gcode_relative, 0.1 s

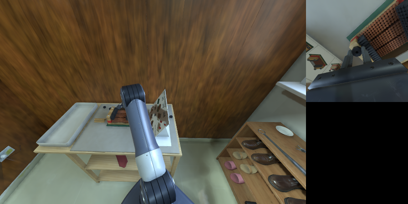R 585 -245 932, 0 -1 -100, 95 30 0, 29. Base. Camera 1 89 1566, 54 -58 -61, -73 -68 0

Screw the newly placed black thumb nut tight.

G91 G1 X0.0 Y0.0 Z0.0 A0.0 B0.0 C-12.4 S0.0
